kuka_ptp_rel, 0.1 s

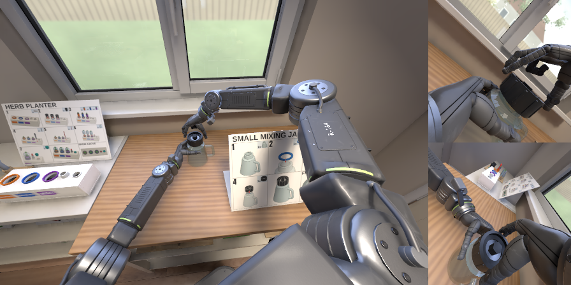R joints 104 47 -116 83 118 -43 -28, 603 -213 957, -1 -2 -100, 63 78 -2, 81, tips 12 -10 103, 20 88 105, 5 89 105, -8 35 48, -19 34 44. L joints 43 -5 -54 52 132 -11 -14, 604 -206 895, -2 -100 -7, -100 2 0, 80, tips 14 10 103, 18 -82 105, 4 -84 106, -10 -86 103, -23 -88 85. Torso joints 698. Base. Head -29 43. Camera 126 -43 1375, 64 -36 -68, -49 -87 0

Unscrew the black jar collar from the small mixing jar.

R: PTP_REL {A1 2.69, A2 -1.47, A3 -3.22, A4 3.08, A5 -11.60, A6 -0.23, A7 20.46}
R: SET_index({index_x 0.1, index_y 1.0, index_z -0.1})
R: SET_ring({ring_x 0.1, ring_y -0.3, ring_z 2.8})
L: GRIP(64.8)
